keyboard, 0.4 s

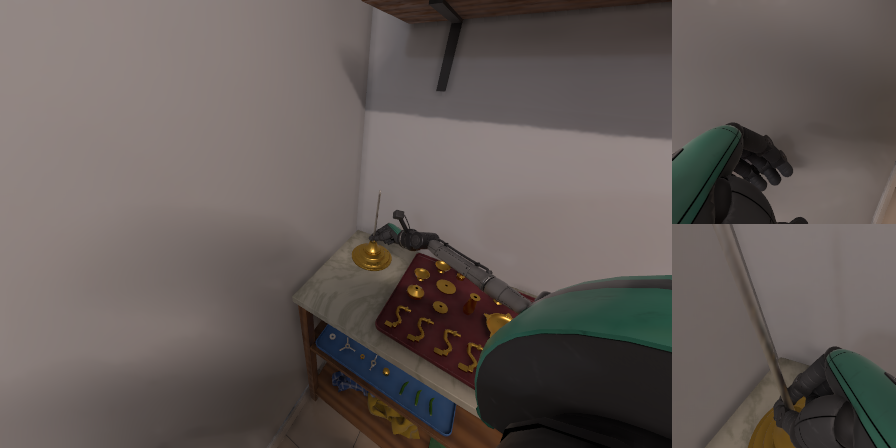R 137 511 647, -73 65 23, 29 -1 96, 0, tips 16 54 120, 16 62 128, 7 44 65, -10 42 58, -22 41 52. L -323 618 32, -2 100 -5, 42 -4 -91, 39, tips 15 -20 124, 21 -74 125, 4 -74 126, -12 -75 122, -28 -76 109. Base. Head -28 33. Camera 604, 1 56 83, 100 -1 0

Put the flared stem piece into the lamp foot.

R> d1 s1 middle 0 1 -1 ring 0 1 -1 little 0 0 -1
